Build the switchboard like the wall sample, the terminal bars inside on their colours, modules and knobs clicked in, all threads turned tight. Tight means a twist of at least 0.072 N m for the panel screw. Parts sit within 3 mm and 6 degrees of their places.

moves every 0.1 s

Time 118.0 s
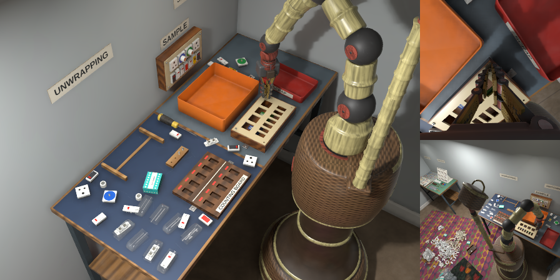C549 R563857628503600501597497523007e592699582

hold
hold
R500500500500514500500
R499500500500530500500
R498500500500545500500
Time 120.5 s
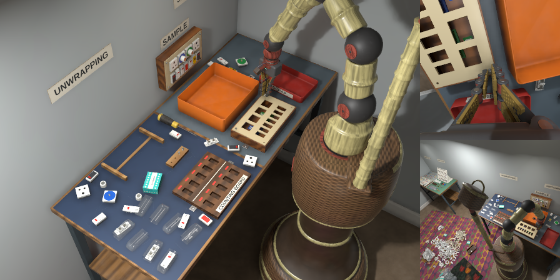C549 R564857631499600502439498579007e594699583

R501500497501560501500
R500500497501561500500
R500500497500561500500
R499500497500561501500
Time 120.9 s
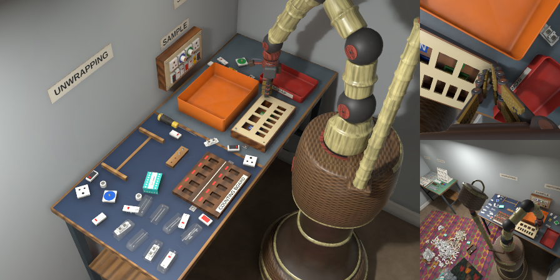C549 R564857630501600503517497598007e593699582

R499500497501557501500
R499500498501538500500
hold
hold
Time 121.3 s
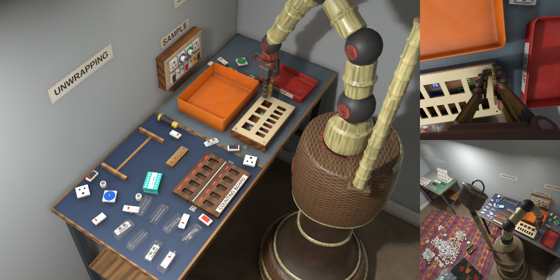C549 R564857629502600502565497576007e593699582

hold
R501498499
hold
hold
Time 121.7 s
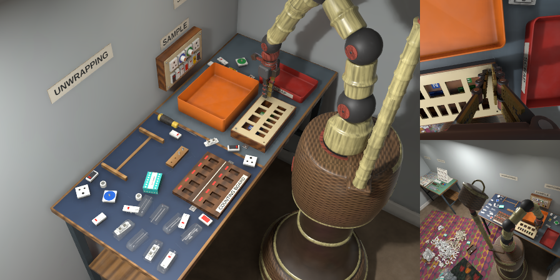C549 R564857629502600502565497576007e593699582

hold
R501499499500500500510
R501499500500500500508
R500500500
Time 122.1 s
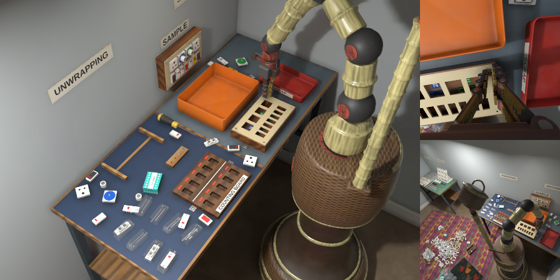C549 R564857629502600502565497576009e593699582

hold
hold
R501499499
hold
hold
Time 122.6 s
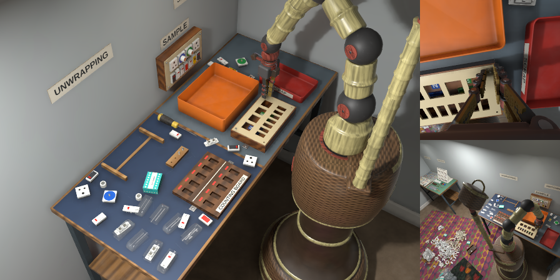C549 R564857629502600502565497576016e593699582

R501498499
hold
R501498499500494500500
R501498500500479501500
R502498501500462501500
R502498502500449500500
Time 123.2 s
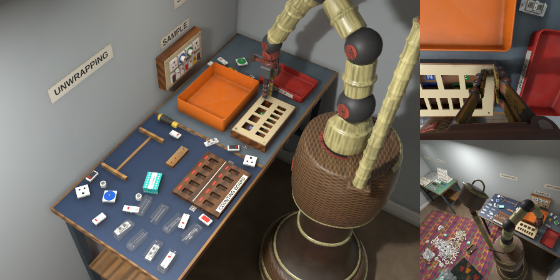C549 R564857630501600502543498590016e593699582

R501498502500443500500
R500498502500440500500
R500498502500440500500
R500498502500439500500
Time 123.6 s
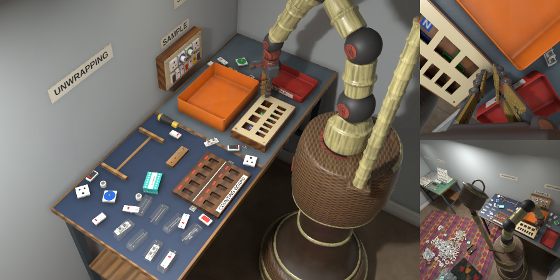C549 R564857631499600502465498594016e594699583

R499499501500439500500
R498499501500439500500
R498498500500440500500
R497498500500440500500
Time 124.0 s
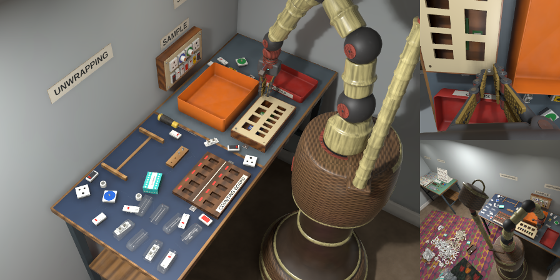C549 R563857632498600500407498536016e594699584

R497498499500439499500
R497499499500439499500
R498498498500439500500
R498499497500440500500
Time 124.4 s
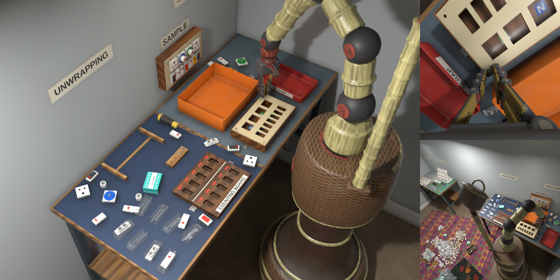C549 R561857632499600499411499455016e593700584

R499498496501440500500
R499498496501440500500
R499498496501439500500
R500499496500439500500
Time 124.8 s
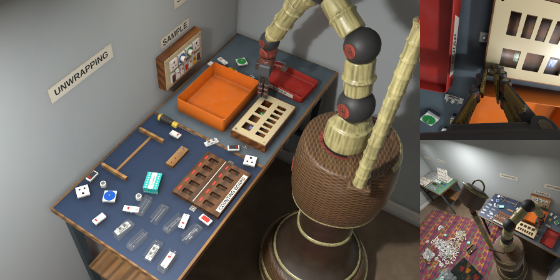C549 R561857631500600499474499403016e592700584

R501499495500439500500
R502498496500440500500
R502498496501440500500
R503498496501440501500
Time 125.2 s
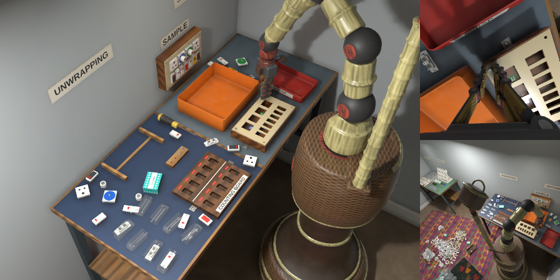C549 R561857629501600500554499416016e592700583

R504498497500440501500
R504498498500440500500
R504498499501439500500
R504499499501439500500
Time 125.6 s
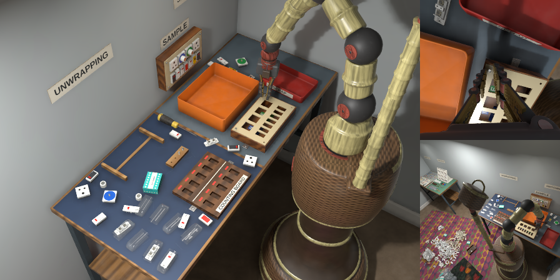C549 R562857629500600500599500484016e593699582

R504499499500448500500
R502499499500470500500
hold
hold
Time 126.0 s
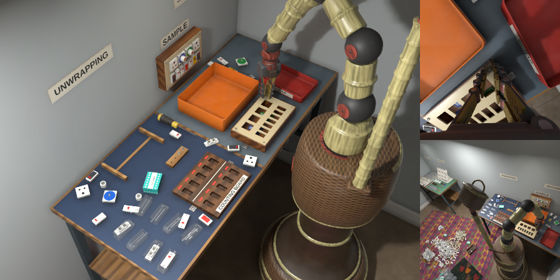C549 R563857629500600500595500531016e593699582

R501498498500500500500
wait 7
R501498498500500500484
hold
hold
R501498499500501501500
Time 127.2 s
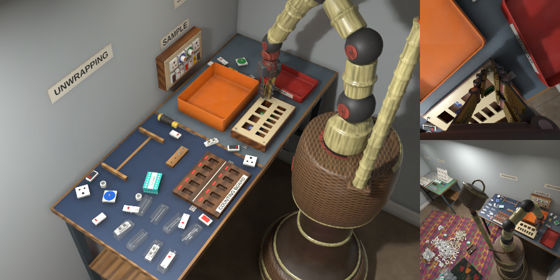C549 R563857628500600500595500531013e593699582

hold
R501499499500504500500
R500499499500513500500
R500498499500526500500
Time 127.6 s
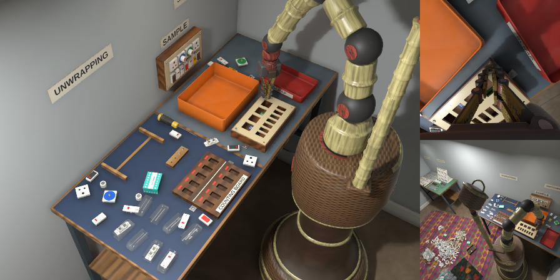C549 R563857628499600500598501519008e594699582

R499498499500542500500
R498498499500554500500
R498498500500560500500
R498498500500561500500
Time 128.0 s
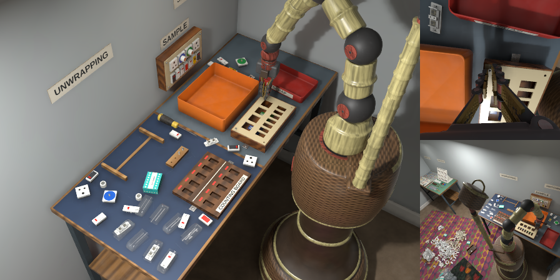C549 R562857629500600500586500449007e593699582

R498498501500561500500
R499498501500561500500
R500498501500561500500
R500498501500561500500
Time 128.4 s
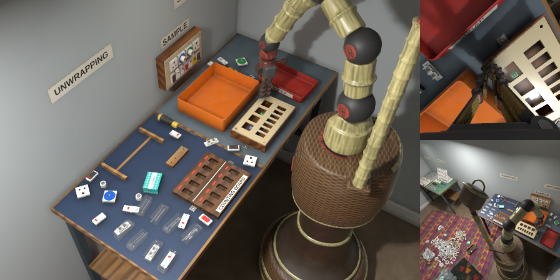C549 R561857630500600500519500402007e592700583

R501498502500562500500
R501498501500562500500
R502498501500562500500
R502498501500561500500
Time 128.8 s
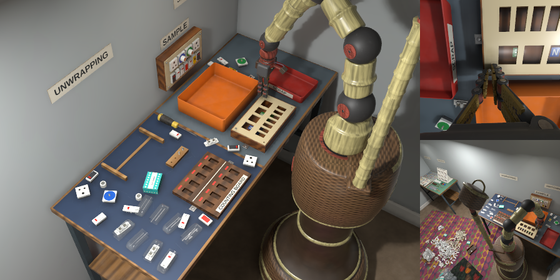C549 R561857631501600500438501421007e592700583

R503498501499561500500
R503498500500561500500
R503498499500561500500
R503498499500561500500
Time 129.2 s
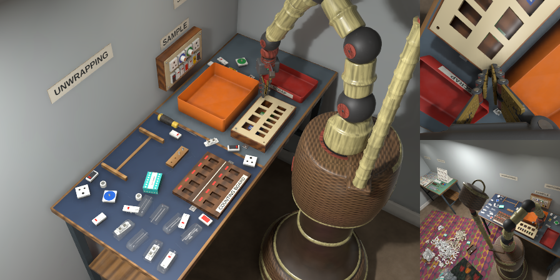C549 R562857632501600500400501494007e593700584

R503498498500562501500
R503498498500562501500
R503498497500561500500
R503498497500561500500
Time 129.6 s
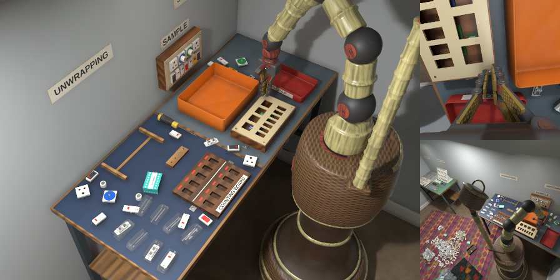C549 R564857631500600500430500571007e594700584

R502498496500561500500
R502498496500561500500
R501498496500561500500
R500498496500562500500
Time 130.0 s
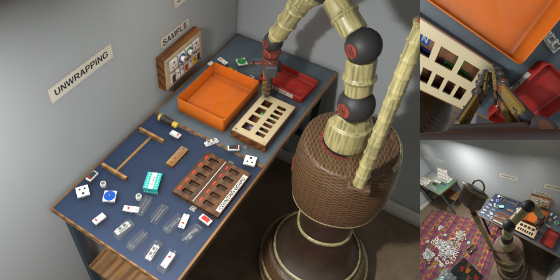C549 R564857630500600500507500600007e594699583

R500498496500562500500
R499498496500557500500
R500498497500537500500
R500498499500516500500
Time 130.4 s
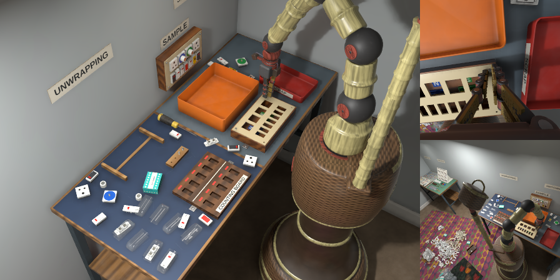C549 R564857629500600500566500575007e594699583

hold
hold
R501498499501499501510
R501498499501499501508
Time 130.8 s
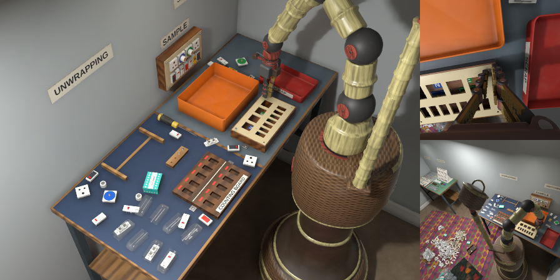C549 R564857629499600500566500575007e594699583

R501497499500500500500
hold
hold
R501498499
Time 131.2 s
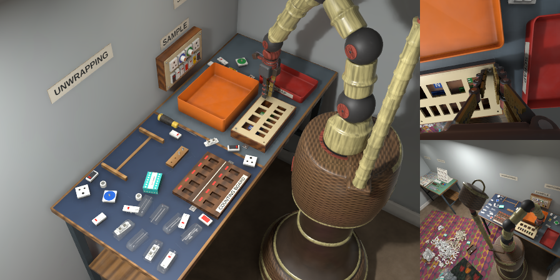C549 R564857629500600500567500575015e594699582

hold
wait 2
R501498499
R501497499501497500500
R501497499501483500500
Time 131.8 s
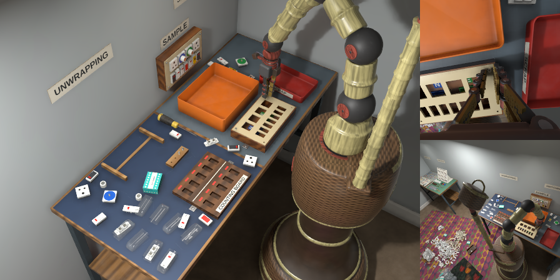C549 R564857629500600500566500576015e594699582

R501498500500467500500
R502499501500452500500
R501499503500444500500
R501498502500440500500
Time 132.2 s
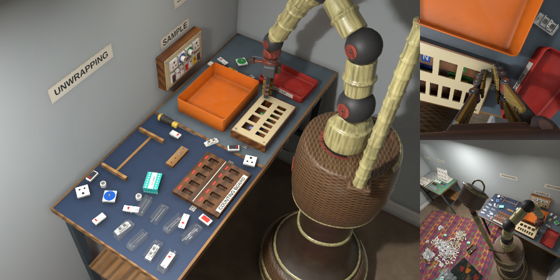C549 R564857630500600500513500599015e594699583

R500498502500440500500
R500498502500440500500
R499498502500440500500
R498498501500439500500
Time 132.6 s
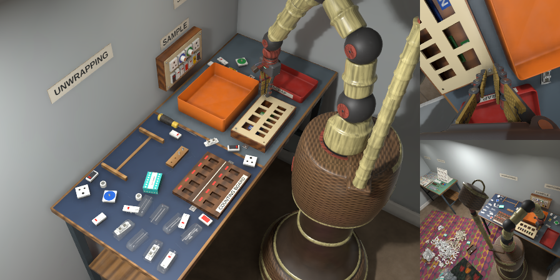C549 R564857631500600500435500576015e594700584

R498498500500439500500
R498498500500439500500
R497498499500440500500
R497499498500440500500
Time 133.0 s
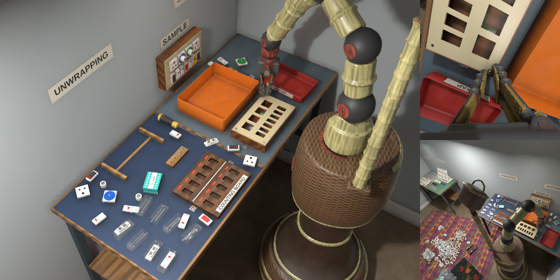C549 R562857632500600499400500502015e593700584

R497499498500439500500
R498498498500439500500
R498498497500440500500
R499498496500440501500
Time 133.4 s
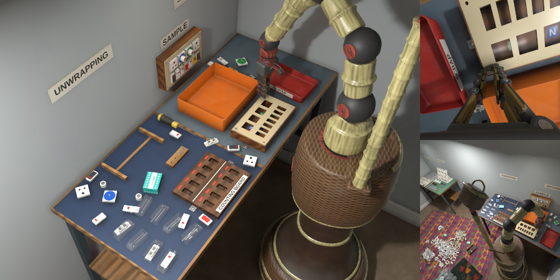C549 R561857631501600500432500427015e592700583

R500499496500439501500
R501498496501439500500
R501498495501440500500
R501498495500440500500
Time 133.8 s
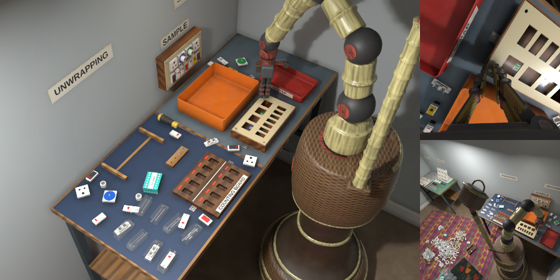C549 R561857630500600500509500400015e592699582

R502499496500439500500
R503499497500439500500
R503498497500440500500
R503498497500440500500
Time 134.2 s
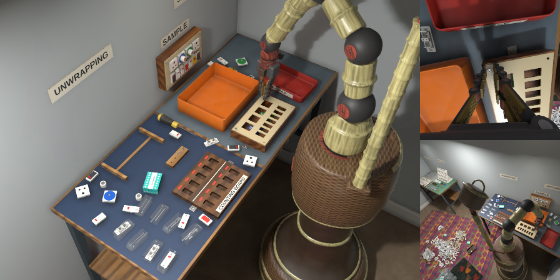C549 R562857629500600500580500440015e593699582

R504498498500439500500
R504500499500439500500
R504500500500443500500
R503500499500463500500
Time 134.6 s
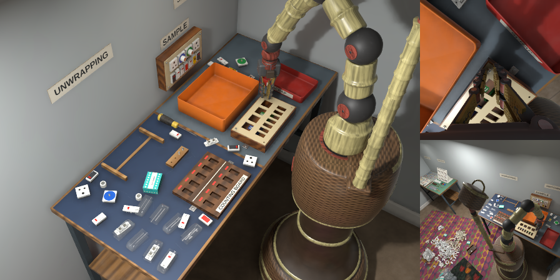C549 R563857629500600500598500518015e593699582

hold
R501499498501497501500
hold
R501498499500500500500
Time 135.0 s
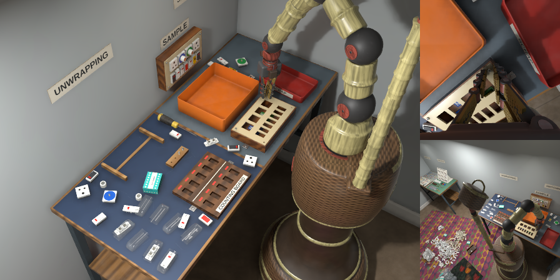C549 R563857629499600501595500532015e594699582

hold
hold
hold
R500499499500500500485
hold
